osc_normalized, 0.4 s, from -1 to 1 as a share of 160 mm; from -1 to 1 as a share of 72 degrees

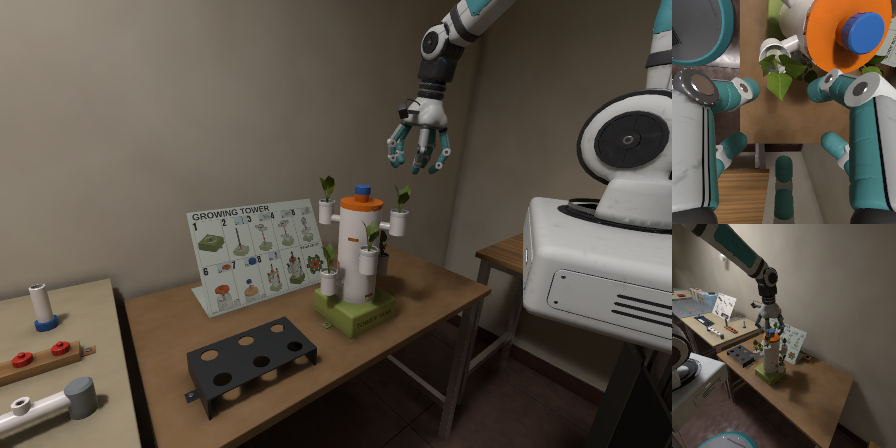R 417 -181 1182, 14 -6 -99, 39 -92 11, 74, tips 0 -46 146, 42 -14 147, 26 36 146, -26 36 147, -43 -14 147. Base. Camera 199 564 1254, 47 -83 -30, -86 -51 5

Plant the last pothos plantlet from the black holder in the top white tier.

[-0.050, -0.608, 0.051, -0.124, -0.182, -0.154, -0.25, 0.000, -0.052, 0.001, 0.049, -0.020, 0.001, 0.031, 0.040, 0.001, -0.031, 0.042, 0.000, -0.050, -0.017, 0.001, 0.000, 0.000, 0.000]
